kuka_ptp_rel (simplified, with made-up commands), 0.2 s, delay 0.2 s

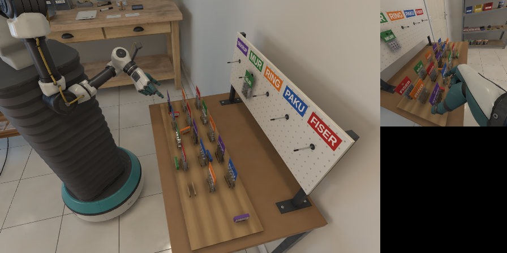R joints -14 5 112 -51 -93 141, 302 -413 151, 54 -45 -71, -64 -77 0, 60, tips 15 -4 125, 15 98 125, 6 43 74, -10 40 66, -21 39 59. Torso joints 450. Base. Camera -253 -1008 716, 56 42 -71, 60 -80 -1

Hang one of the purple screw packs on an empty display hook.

PTP_REL {A1 0.50, A2 0.73, A3 -3.45, A4 0.80, A5 1.70, A6 2.42}
GRIP(59.6)
